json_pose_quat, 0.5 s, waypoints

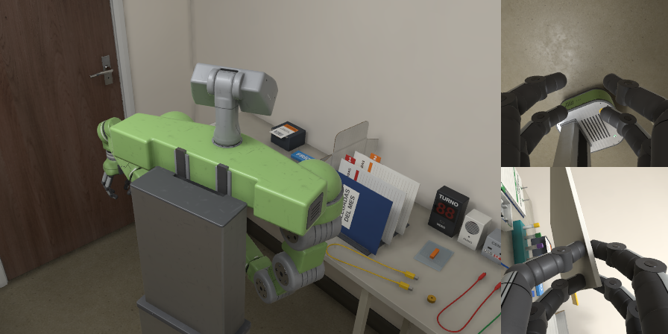R 490 297 186, 88 44 18, -9 -20 97, 0, tips 18 -5 145, 18 9 146, -18 9 147, -18 -5 145. L 234 622 105, 0 0 -100, 90 -44 0, 33, tips 18 25 147, 18 -25 147, -18 -25 147, -18 25 147. Base. Camera -761 -560 1198, 71 44 -55, 55 -84 2
{"right": {"position": [0.490, 0.297, 0.186], "rotation": [0.355, 0.375, 0.521, 0.680], "gripper": 0.000, "thumb": [0.018, -0.005, 0.145], "index": [0.018, 0.009, 0.146], "middle": [-0.018, 0.009, 0.147], "ring": [-0.018, -0.005, 0.145]}, "left": {"position": [0.234, 0.622, 0.105], "rotation": [0.000, -0.849, -0.529, 0.000], "gripper": 0.033, "thumb": [0.018, 0.025, 0.147], "index": [0.018, -0.025, 0.147], "middle": [-0.018, -0.025, 0.147], "ring": [-0.018, 0.025, 0.147]}, "base": [0.000, 0.000, 0.000]}

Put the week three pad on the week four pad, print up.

{"right": {"position": [0.491, 0.297, 0.186], "rotation": [0.356, 0.373, 0.518, 0.683], "thumb": [0.018, 0.014, 0.135], "index": [0.018, -0.028, 0.118], "middle": [-0.018, -0.031, 0.116], "ring": [-0.018, 0.027, 0.124]}, "left": {"position": [0.234, 0.623, 0.105], "gripper": 0.034}, "base": [0.083, 0.116, -0.001]}
